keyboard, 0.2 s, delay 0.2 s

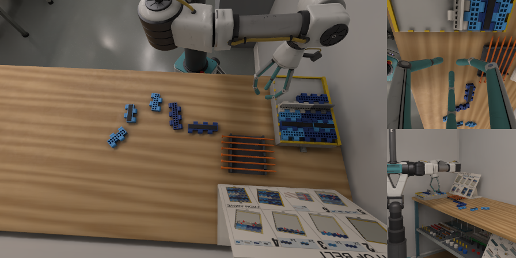R 260 575 352, -9 98 -16, -53 -18 -83, 32, tips 0 -29 200, 16 10 199, -17 10 200. Base. Camera 682, 0 94 34, 100 0 0

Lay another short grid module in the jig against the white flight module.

> a48 i1 e7 l1 x1
